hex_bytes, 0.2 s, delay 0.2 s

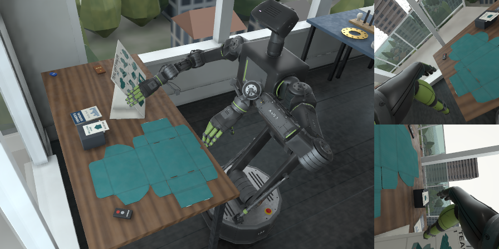R -221 957 1251, -72 69 9, -36 -25 -90, 96, tips 15 -12 123, 21 106 124, 4 106 125, -13 107 122, -28 104 102. L 147 806 844, 0 100 0, 91 0 41, 96, tips 15 12 123, 21 -106 124, 4 -106 125, -13 -107 122, -28 -104 102. Base. Camera 1134, 2 66 75, 100 -3 0

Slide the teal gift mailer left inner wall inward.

8D87C58569BF9FA9CC000800800800800800800800800800800800800800800800800800800800800800000800800800800800800800800800800800800800800800800800800
